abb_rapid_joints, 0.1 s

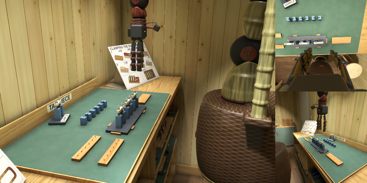R joints -5 -8 29 106 0 53 -5, 476 40 237, 0 0 -100, 17 -99 0, 70. Torso joints 267. Camera 16 1031 444, 41 -87 -29, -90 -43 0
MoveAbsJ [-4.8,-8.1,29.4,105.8,0.4,52.6,-5.0], vmax, fine, tool0;
g_MoveTo 70.4;
Set_torso [266.8];

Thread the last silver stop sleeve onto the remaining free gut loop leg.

Stop;
